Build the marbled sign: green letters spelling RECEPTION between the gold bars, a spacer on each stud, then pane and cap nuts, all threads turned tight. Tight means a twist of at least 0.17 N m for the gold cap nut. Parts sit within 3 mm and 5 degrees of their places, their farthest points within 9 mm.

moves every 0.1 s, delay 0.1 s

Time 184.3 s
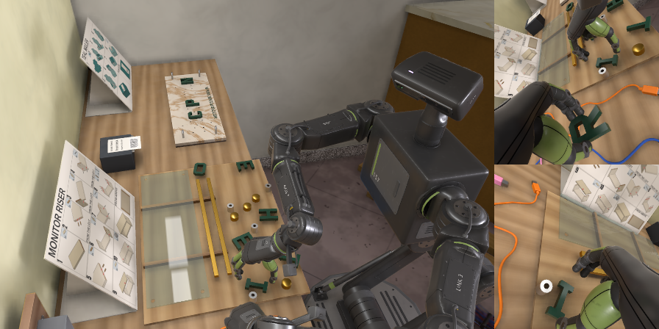C541 R509730405499600500402499522070t515504624i524589625m506589625r490540566l478539559e530676474 L505719357500600500545500411036t515479624i524428625m507428625r490458556l478458551e588679331

hold
L501500499
R501500499
hold
R501502499 L501502499
hold
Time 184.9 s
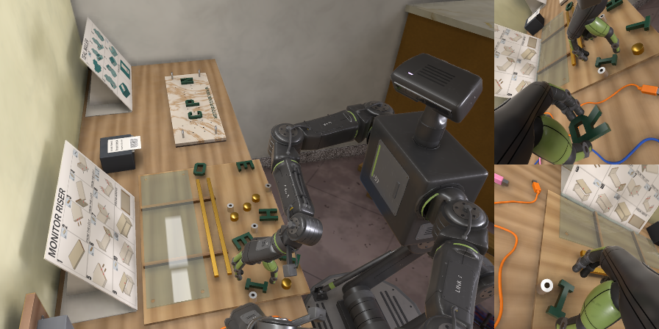C541 R509730405499600499402499522070t515504624i524589625m506589625r490540566l478539559e530676474 L505719357500600500545500411036t515479624i524428625m507428625r490458556l478458551e588680331

hold
hold
R501503499
R501506499
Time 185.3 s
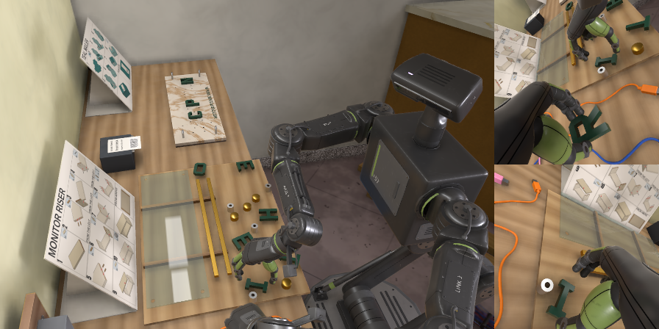C541 R509731405499600499402499522070t515504624i524589625m506589625r490540566l478539559e530676474 L505719357500600500545500411036t515479624i524428625m507428625r490458556l478458551e588680331

R502510498500499500500
R502512498e496511507
R502513499e496515507 Le496500501
R501511499e496514509
